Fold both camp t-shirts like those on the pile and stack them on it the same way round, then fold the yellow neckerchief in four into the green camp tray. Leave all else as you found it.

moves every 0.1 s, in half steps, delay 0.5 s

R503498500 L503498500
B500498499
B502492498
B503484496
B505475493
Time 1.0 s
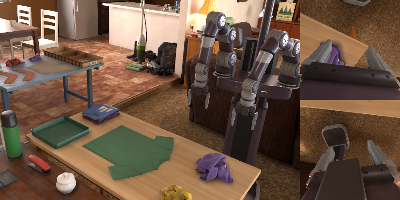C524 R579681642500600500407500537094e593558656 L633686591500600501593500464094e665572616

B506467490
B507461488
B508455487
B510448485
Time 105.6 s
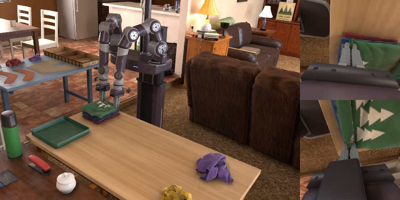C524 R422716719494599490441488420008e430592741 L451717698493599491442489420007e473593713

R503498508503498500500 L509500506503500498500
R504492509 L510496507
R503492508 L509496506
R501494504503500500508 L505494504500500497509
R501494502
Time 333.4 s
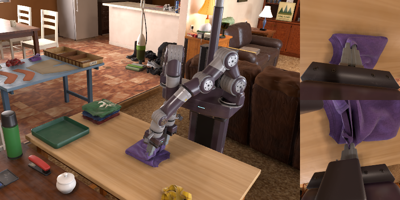C524 R531717588495600505423493564004e535591587 L510718563483598513425478562004e571622580

hold
R501500502
hold
R501500502 L503500500
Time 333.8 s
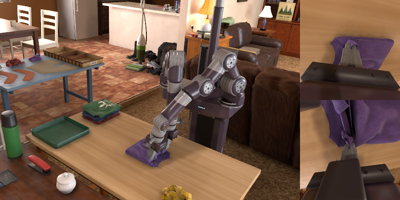C524 R532721587494600505423492564004e536595585 L511722562482597514425477562004e571624579

R504506499498500497500 L504504499
R508512497496500495500 L505510496501500502500
R506512495494500495500e500508503 L505512496e496500491
R506512495494500495500 L506512495500500503500
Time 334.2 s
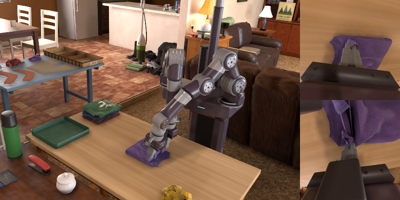C524 R531721587494600505423493564004e536594586 L510721562482597513425478562004e571624579

R506512495495500494500e496508501 L506512495e506514498
R506510498496500495500e493506498 L505510496501500502500e513524500
Re499510551 L504504499
Re500504553 L503500500
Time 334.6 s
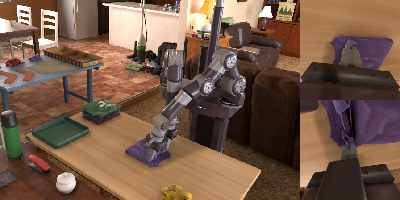C524 R532722587496600504423495564004e535596586 L511723562482597514425477562004e571624579

Re503504553
Re503504553
Re503504553
Re503504553
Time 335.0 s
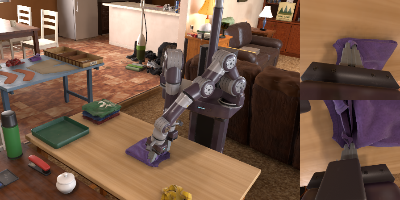C524 R533725586499600500423499564004e534599586 L512726560480597514426476562004e572627578

Re503504553
R503500500 L501498504
Re504504555
R501500502e502504556
Re501504554
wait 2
R501498502500500500505 L501498502500498500510
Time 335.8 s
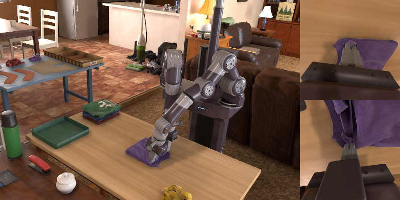C524 R533725585499600500423499564004e534599586 L512726561480597514425476562004e572627578

R501498502500500500512 L500498500500498500511
hold
R500498500499500498507 L501498502500500500508
L503498500
R503498500500500500508 L503498500500500500507e498492497
R503496500 L503496500
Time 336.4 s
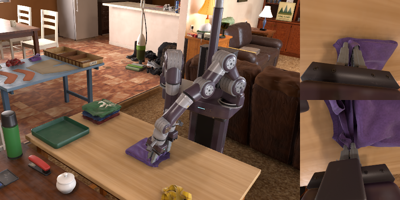C524 R533725585499600500423499564016e534599586 L512726561480597514425476562015e572627578

R503496500500500500503 L503496500500498500504
R503496500 L504496499
R504492499 L504492499500498500500
R508484497 L508486497500496500500
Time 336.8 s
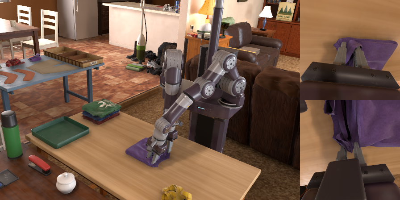C524 R533725585500600500423500564031e534599586 L512726560480597514425476561030e572627578

R509478496500500500504 L509478496500496500503
R506474498 L508472497500496497500
R503468500500500500505 L504468499499496496505
R500460503 L500460500498496497500
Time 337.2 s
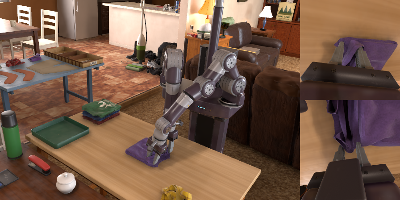C524 R534724585500600500423500564034e534598586 L513725560480597514424476561034e572626578

R499458506 L498456501498498497500
R501472504 L501470502
L502490503500500497500
hold
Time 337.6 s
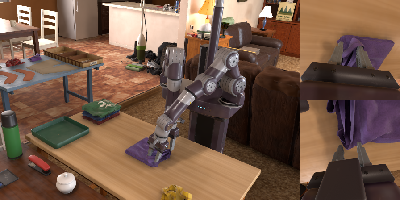C524 R535718584500600500423500564043e536592589 L514719559481597513422477558042e574621578

hold
hold
hold
R501498504 L501498502
